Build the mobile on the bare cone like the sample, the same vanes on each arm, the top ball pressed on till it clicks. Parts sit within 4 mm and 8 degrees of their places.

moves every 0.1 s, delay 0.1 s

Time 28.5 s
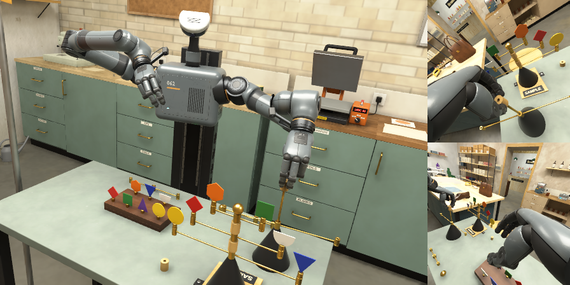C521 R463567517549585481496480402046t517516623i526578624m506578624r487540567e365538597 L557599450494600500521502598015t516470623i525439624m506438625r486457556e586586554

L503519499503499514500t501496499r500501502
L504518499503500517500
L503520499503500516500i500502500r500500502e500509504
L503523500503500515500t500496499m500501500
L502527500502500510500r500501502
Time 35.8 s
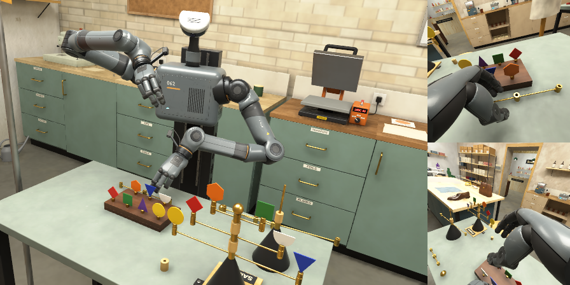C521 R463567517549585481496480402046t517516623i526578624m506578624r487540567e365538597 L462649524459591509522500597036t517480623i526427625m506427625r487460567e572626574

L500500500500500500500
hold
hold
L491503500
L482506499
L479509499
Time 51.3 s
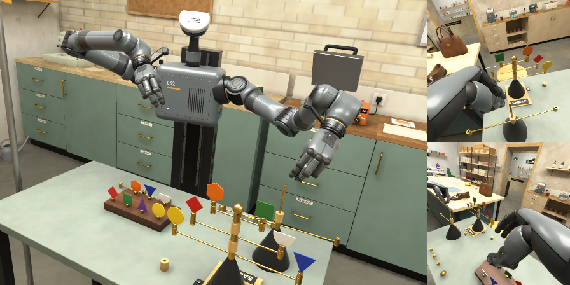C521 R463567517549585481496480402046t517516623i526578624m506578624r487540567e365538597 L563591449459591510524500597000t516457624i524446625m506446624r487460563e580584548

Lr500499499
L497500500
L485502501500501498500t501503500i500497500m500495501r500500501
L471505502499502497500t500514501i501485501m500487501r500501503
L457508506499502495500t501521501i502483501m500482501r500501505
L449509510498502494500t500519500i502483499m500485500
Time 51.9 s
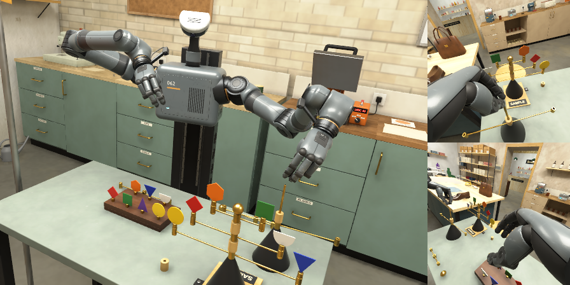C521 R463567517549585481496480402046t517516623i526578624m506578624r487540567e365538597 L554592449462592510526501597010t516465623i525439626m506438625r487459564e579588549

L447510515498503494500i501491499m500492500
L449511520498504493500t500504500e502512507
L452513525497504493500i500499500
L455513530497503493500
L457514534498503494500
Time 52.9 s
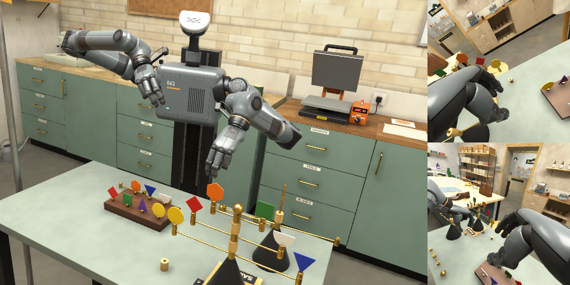C521 R463567517549585481496480402046t517516623i526578624m506578624r487540567e365538597 L507607480487599504536501593036t516480624i526427625m506427625r487460567e581602557

L464518537499502496500
L463519536499502496500
L462520535499502497500
L462520534500502497500
L461520534500501498500
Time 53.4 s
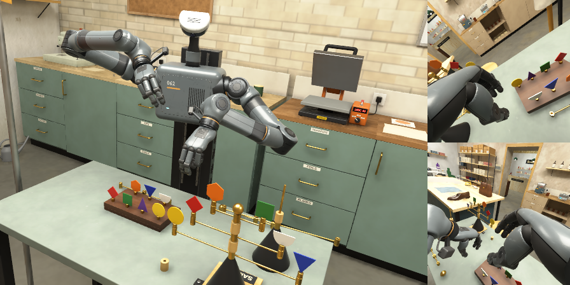C521 R463567517549585481496480402046t517516623i526578624m506578624r487540567e365538597 L490616498494600501539501592036t516480624i526427625m506427625r487460567e577606557

L461520533500501498500
L460519531499501498500
L459519530499501498500
L458519529500501499500
L457519528
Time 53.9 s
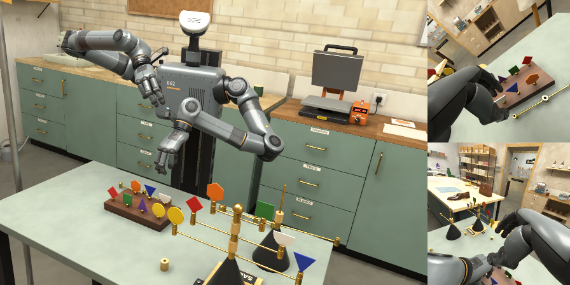C521 R463567517548585481496480402046t517516623i526578624m506578624r487540567e365538597 L466628517498600500541501591036t516480624i526427625m506427625r487460567e559615551

L457519526500501499500e463509492
L456521524e461507493
L455523520e460507497
L455525517e461507501
L461523513e467505502
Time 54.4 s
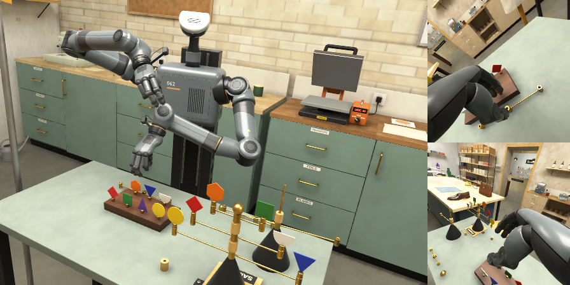C521 R463567517548585481496480402046t517516623i526578624m506578624r487540567e365538597 L444638529500600500542500591036t516480624i526427625m506427625r487460567e542618549

L469519509e474503502
R501500500 L483511505
hold
hold
hold
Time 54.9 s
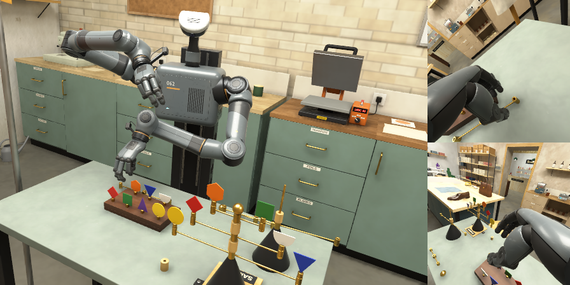C521 R463567517549585481496480402046t517516623i526578624m506578624r487540567e365538597 L431646534500600500542500591036t516480624i526427625m506427625r487460567e530620549

hold
hold
L492510502
L485520505
L486524505
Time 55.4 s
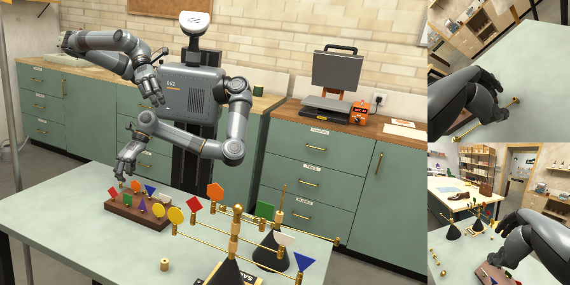C521 R463567517549585481496480402046t517516623i526578624m506578624r487540567e365538597 L430648534499600500542500591036t516480624i526427625m506427625r487460567e529620550

L491522503
L496514502
hold
hold
hold
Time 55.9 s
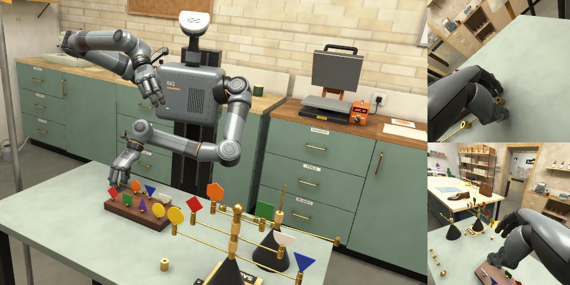C521 R463567517549585481496480402046t517516623i526578624m506578624r487540567e365538597 L426656536499600500542500591036t516480624i526427625m506427625r487460567e527622552

Lt500496500i500504500m500503500
Lt500494500i499506500m500505500
Lt500494500m500505500
Lt500495500i499506500m500505500
Lt500496500i499506500m500505500
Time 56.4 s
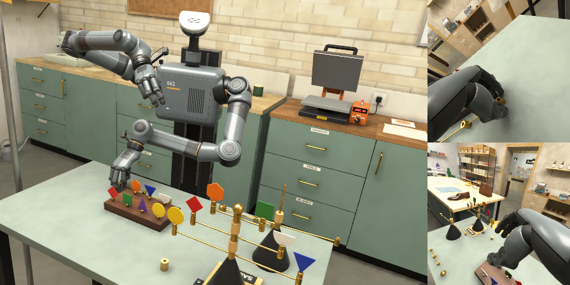C521 R463567517549585481496480402046t517516623i526578624m506578624r487540567e365538597 L426656536499600500542500591024t517473624i525433625m506433625r487460567e527622552

Lt500496500i499506500m500505500
Lt500495500i499506500m500505500
Lt500495500i499506500m500505500
Lt500495500i499506500m500505500
Lt500495500i499507500m500505500
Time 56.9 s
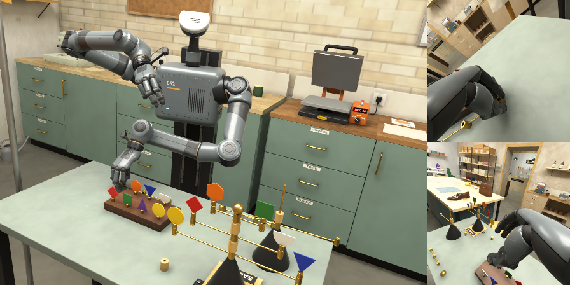C521 R463567517549585481496480402046t517516623i526578624m506578624r487540567e365538597 L426656535499600500542500591009t517467624i524442625m506440625r487460567e527622552

Lt500499500i500502500m500506500
Li500501499m500506500
Lt501496499i500504498m500501499
Lt501491498i499507499m500501499r500500499
Lt501488497i499508498m500502498r500500497
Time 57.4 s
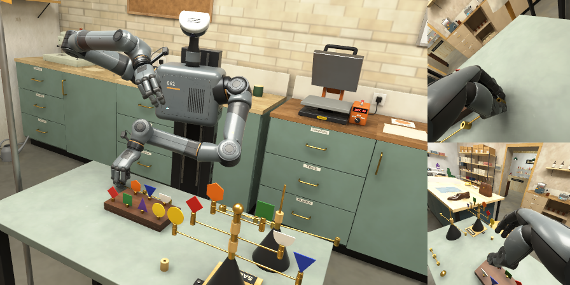C521 R463567517549585481496480402046t517516623i526578624m506578624r487540567e365538597 L426656535499600500542500591006t516467624i524444626m506444625r487460567e527622552

hold
L500500501r500500497
L502500505500499500500m500503498r500500497
L504500509500498500500t502490497r500500497
L505500512500498500500
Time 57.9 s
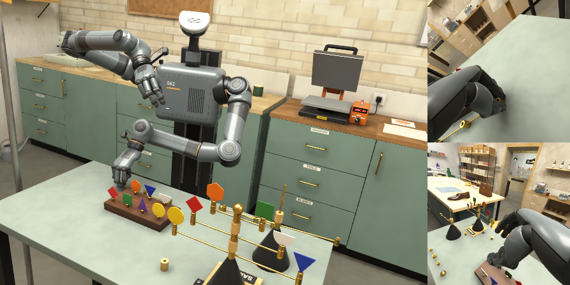C521 R463567517549585481496480402046t517516623i526578624m506578624r487540567e365538597 L426656537499600500541500591004t516465624i524446625m506444624r487460562e527623552

L506500512500498500500t502490497m500504498r500500497
L506500511500498500500m500505498
L505500511500498500500r500499497
L503500507e500499500
L501500503500499499500
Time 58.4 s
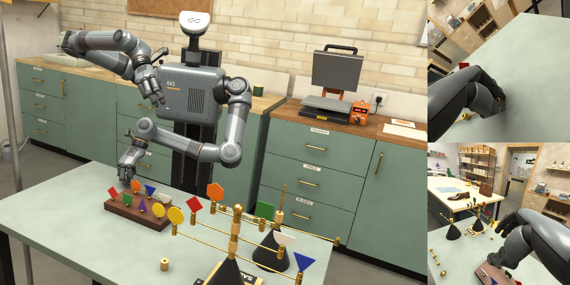C521 R463567517549585481496480402046t517516623i526578624m506578624r487540567e365538597 L429656543499600500538501593004t516465624i524446625m506444625r487459558e528625555

Lt503489497r500499499
hold
Lt502492498i500504499m500504499
Lt500497499i500501499m500501499
Lt500501500i500499500m500499500r500501501
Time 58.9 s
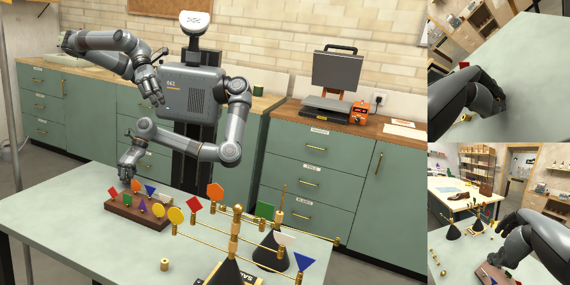C521 R463567517549585481496480402046t517516623i526578624m506578624r487540567e365538597 L429656543500600500537500593005t516466624i524446625m506443625r487458557e528624554

Lt500501500i500499500m500498500
Lt500502500i500498500m500498500
Lt500502500i500498500m500497500
Lt500505500i501493500m500495500r500500501
Lt501509500i501487500m500490500r500501505
Lt501510500i501486500m500489500r500501506
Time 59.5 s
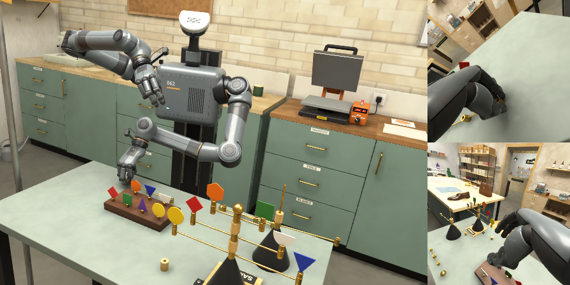C521 R463567517549585481496480402046t517516623i526578624m506578624r487540567e365538597 L429656543500600500537500593012t516469624i524442625m506439625r487459558e528624554

Lt501506500r500501506
Lr500500504
Lm500499500
hold
Lr500500501
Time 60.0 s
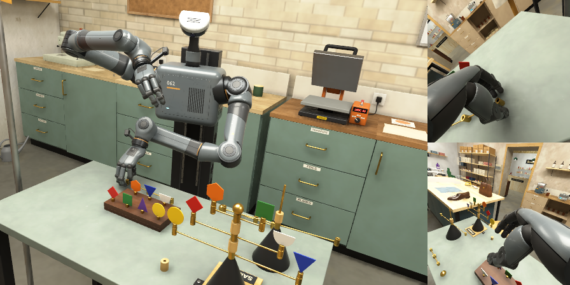C521 R463567517549585481496480402046t517516623i526578624m506578624r487540567e365538597 L429656543500600500537500593033t517478624i526428625m506429625r487460566e528624554

L500498500
L500487500
L502476499500501500500
L513471492500504500500
L526473484500506500500
L538481478500507500500e541491492
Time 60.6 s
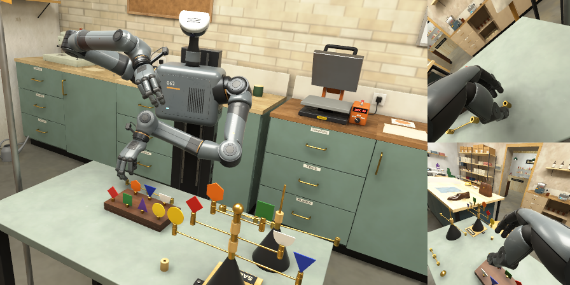C521 R463567517549585481496480402046t517516623i526578624m506578624r487540567e365538597 L433646541500600500541500591033t517478624i526428625m506429625r487460567e532622552

L544491475500506500500e551491496
L547498475500505500500e554491502
L545502476500506500500e552490507
L534507481500506500500e541490509
L522510486500505500500
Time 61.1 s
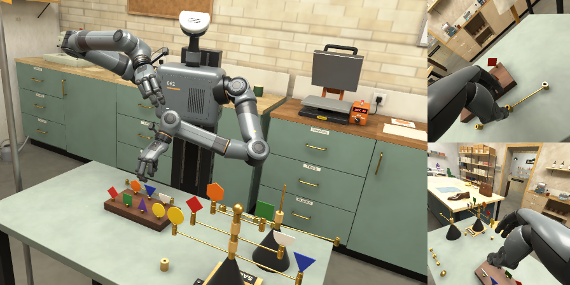C521 R463567517549585481496480402046t517516623i526578624m506578624r487540567e365538597 L456644527499600500551501586033t517478624i526428625m506429625r487460567e559617553

L510507493500503500500
hold
hold
hold
L494506504500499499500
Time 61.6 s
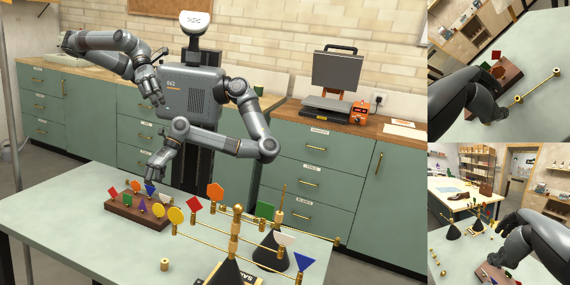C521 R463567517549585481496480402046t517516623i526578624m506578624r487540567e365538597 L460646525499600500554501584033t517478624i526428625m506429625r487460567e563616554

L488512508500498499500
L486515509500497500500
L488517508
L492518506500499500500
L496516503
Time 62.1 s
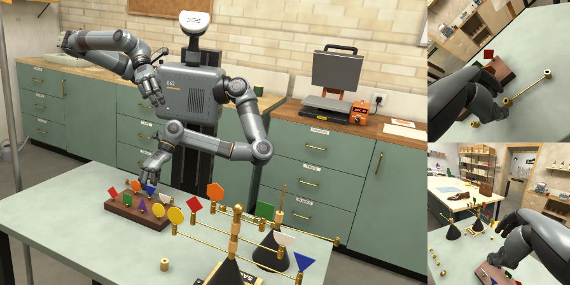C521 R463567517549585481496480402046t517516623i526578624m506578624r487540567e365538597 L454652528500600500552500586033t517478624i526428625m506429625r487460567e557620555

L499509501
hold
L500500500
hold
Lt500496500i500505500m500503500
Lt500493500i499507500m500505500
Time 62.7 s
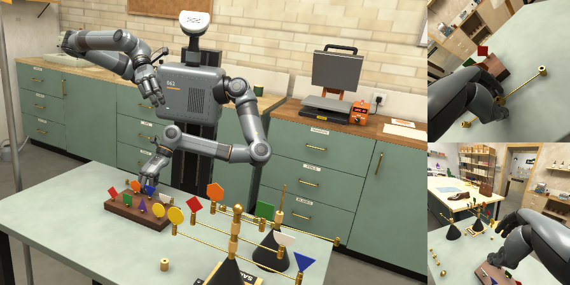C521 R463567517549585481496480402046t517516623i526578624m506578624r487540567e365538597 L453657529500600500551500586032t517477624i526429625m506429625r487460567e556621556

Li499508500m500505500
Lt500494500i499508500m500505500
Lt500495500i499508500m500505500
Lt500494500i499508499m500505500
Lt500494500i499508499m500505500
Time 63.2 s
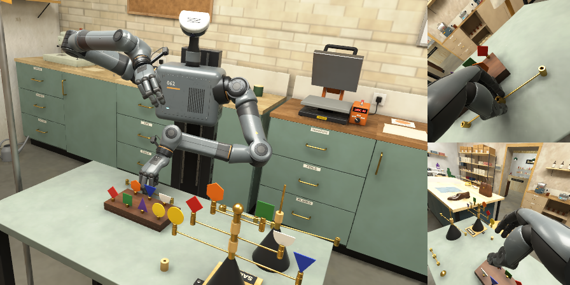C521 R463567517549585481496480402046t517516623i526578624m506578624r487540567e365538597 L453657529500600500551500586012t517468624i525441625m506437625r487460567e556621556

Lt500499499i500503499m500506500
Lm500506500
Lt500495499i500503499m500501499
Lt501490498i500504499m500501499r500500499
Lt501489498r500500497
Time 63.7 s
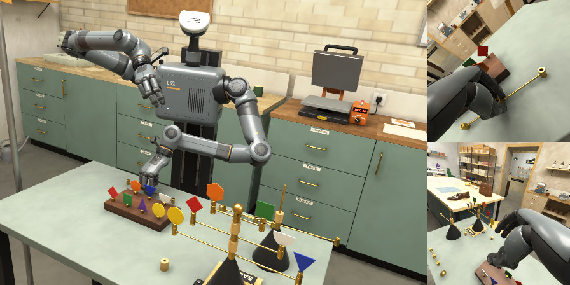C521 R463567517549585481496480402046t517516623i526578624m506578624r487540567e365538597 L453657529500600500551500586008t516467624i524444625m506441625r487460567e556621556

L500498500t501490497i500505498m500503498
L500487499m500504498r500500497
L502474496r500500497
L511465487500499500500i500505499r500500497e506487490
L521462477500498500500t501491498m500505498r500500497e514482490
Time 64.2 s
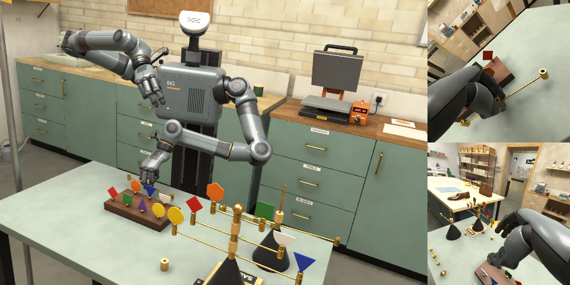C521 R463567517549585481496480402046t517516623i526578624m506578624r487540567e365538597 L454649528500600500551500586007t516465624i524445625m506440625r487460562e556620555

L528462472t501490497r500500497e520480492
L532464472500499500500t502489497i500506498e523480496
L534466472500499500500t502488496m500506497r500499498e525480499
L536467472500498500500
L537470473r500499499
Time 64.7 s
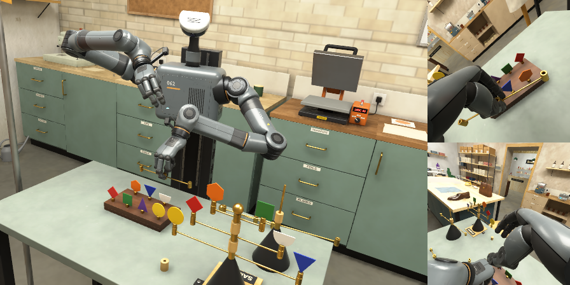C521 R463567517549585481496480402046t517516623i526578624m506578624r487540567e365538597 L472628511499600500548500588006t516465624i524445625m506440624r487459558e570608552

L538471473
L539471473t501489497r500499499
L540471473500499499500
L540473473
L541474473500499500500
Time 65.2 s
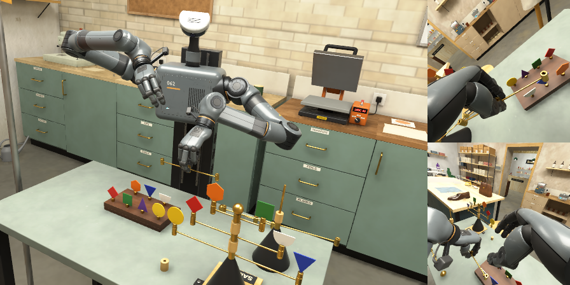C521 R463567517549585481496480402046t517516623i526578624m506578624r487540567e365538597 L494613496500600500547500588006t516465624i524445625m506440624r487458557e582598555

L542474473499499500500
L542474472
L543475472500499499500
L543476473
L543478473500499500500
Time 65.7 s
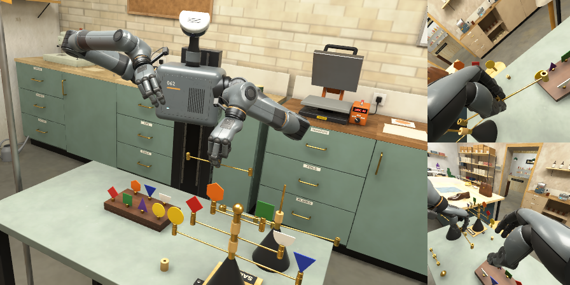C521 R463567517549585481496480402046t517516623i526578624m506578624r487540567e365538597 L517600481500600500546500589006t516465624i524445625m506440624r487458557e588589559

L543479472
L543480472
L544481471499499499500
L544483471
L544486470500499500500
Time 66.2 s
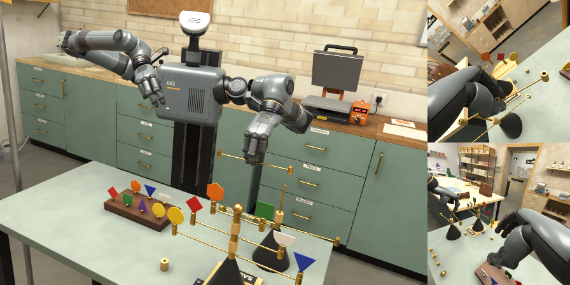C521 R463567517549585481496480402046t517516623i526578624m506578624r487540567e365538597 L540589465500600500545500589006t516465624i524445625m506440624r487458557e589583557

L544492468500499500500
L541499468
L530507473499499499500
L518513480
L507510490
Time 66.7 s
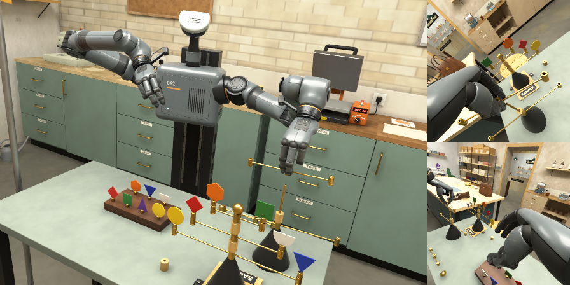C521 R463567517549585481496480402046t517516623i526578624m506578624r487540567e365538597 L559591450500600500544500590006t516465624i524445625m506440624r487458557e584580551

L502503497
hold
hold
L494505502499494501500
L490509504498489501500
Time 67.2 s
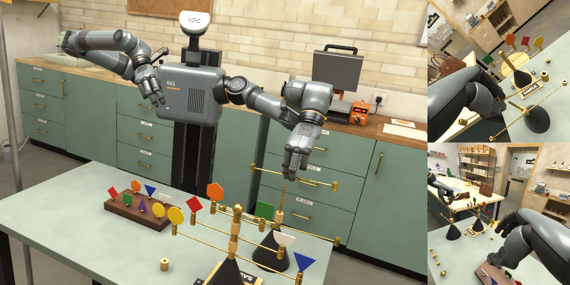C521 R463567517549585481496480402046t517516623i526578624m506578624r487540567e365538597 L558592449499600499541501591006t516465624i524445625m506440624r487458557e584581551

L493510504498491501500
L497508502
L500508500
L500507500
L500505500
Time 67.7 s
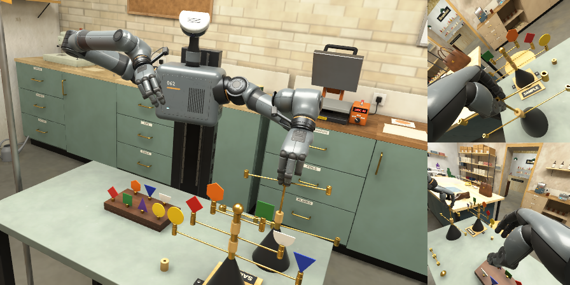C521 R463567517549585481496480402046t517516623i526578624m506578624r487540567e365538597 L556597450499600497534503594006t516465624i524445625m506440624r487458557e586584554

hold
hold
hold
hold
L500505500t502490497m500505498r500499499
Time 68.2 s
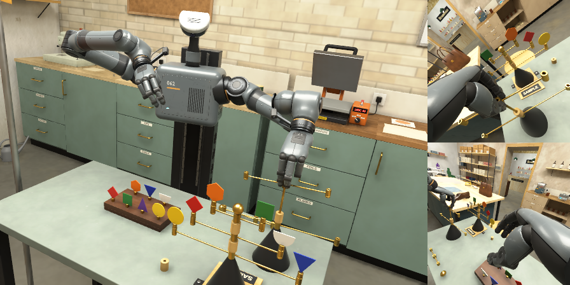C521 R463567517549585481496480402046t517516623i526578624m506578624r487540567e365538597 L556598450499600497534503594006t516465624i524445625m506440624r487458557e586584554

L500513500t502491498m500504498e503502504
L500521501500501500500t502492498i500504498r500499500
L500526501500503500500t502493499m500503499r500500501
L500529500500504500500i500503499r500501502
L500530500500504500500t501494498
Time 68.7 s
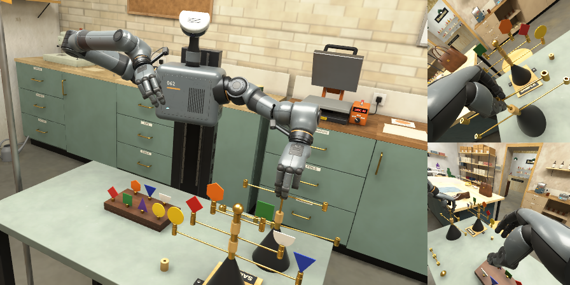C521 R463567517549585481496480402046t517516623i526578624m506578624r487540567e365538597 L556609450499600497537503593007t517465624i524445625m506440625r486457557e587588556

L500524501r500501502
L500516501500501500500
L500508500t500495499r500500502
hold
hold
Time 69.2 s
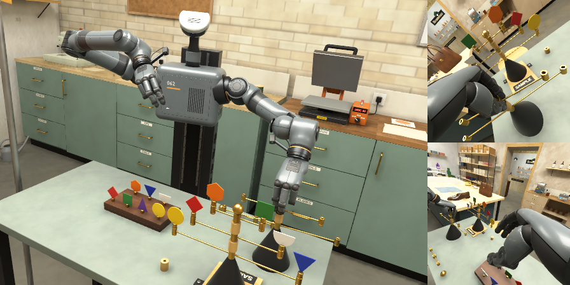C521 R463567517549585481496480402046t517516623i526578624m506578624r487540567e365538597 L556617450498600497539503592007t517466624i524445625m506440625r487458560e587591558

hold
Lt500496499i500502499m500502499
Lt500499500i500501500m500501500
Lt500501500i500499500m500499500
Lt500501500i500499500m500499500
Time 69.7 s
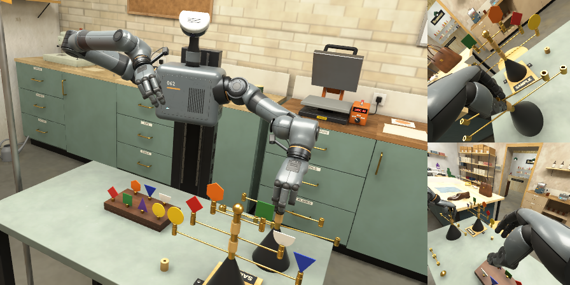C521 R463567517549585481496480402046t517516623i526578624m506578624r487540567e365538597 L556617450498600497539503592008t517467625i524445625m506440625r487458560e587591558

Lt500502500i500498500m500498500
Lt500503500i500497500m500497500
Lt500505500i501493500m500494500r500500501
Lt500509500i501487500m500490500r500501503
Lt500510499i501486500m500489500r500501504
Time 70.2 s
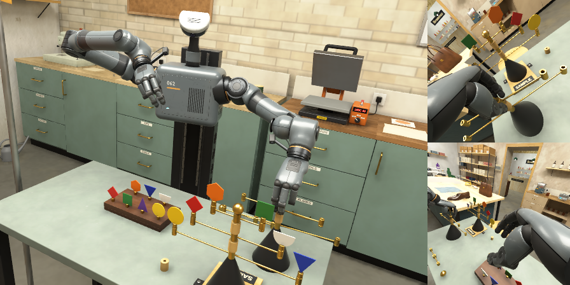C521 R463567517549585481496480402046t517516623i526578624m506578624r487540567e365538597 L556617450499600497539503592021t517472624i525437625m506433625r487458561e587591558

Lm500493500r500501504
Lm500498500r500501503
Lr500501502
hold
Lr500500501
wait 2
L504489498t500503500i500497500m500497500
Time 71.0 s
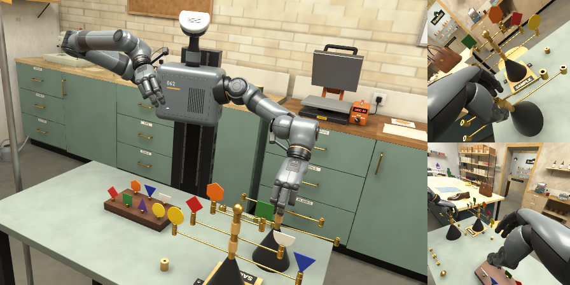C521 R463567517549585481496480402046t517516623i526578624m506578624r487540567e365538597 L556617450499600497539503592036t516480623i526427625m506427625r487460566e587591558

L511477496
L522473491
L530472486
L527464483500498502500
L516457484500495503500
